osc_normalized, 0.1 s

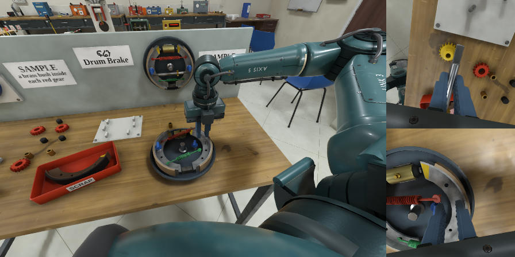R 394 -234 91, 0 1 -100, -28 -96 -1, 17. L 544 392 153, 0 0 -100, 96 -30 0, 10. Base. Head -29 43. Camera 102 -40 436, 65 -35 -68, -48 -88 0

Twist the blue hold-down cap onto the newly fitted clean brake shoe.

[-0.005, 0.044, 0.006, -0.001, 0.000, -0.104, 0.69, 0.000, 0.000, 0.000, 0.000, 0.000, 0.000, 1.00, 0.000, 0.000, 0.000, 0.000, 0.000]
